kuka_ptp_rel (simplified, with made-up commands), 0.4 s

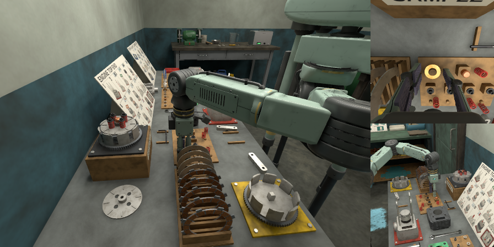R joints -25 101 87 117 -101 -88 -56, 585 -245 34, 1 -1 -100, -59 -81 0, 50. Torso joints 596. Base. Camera 903 116 431, -58 -64 -51, -75 67 1

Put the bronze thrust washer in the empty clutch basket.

PTP_REL {A1 0.02, A2 -0.11, A3 0.05, A4 -0.10, A5 -0.11, A6 -0.09, A7 0.17}
GRIP(31.4)
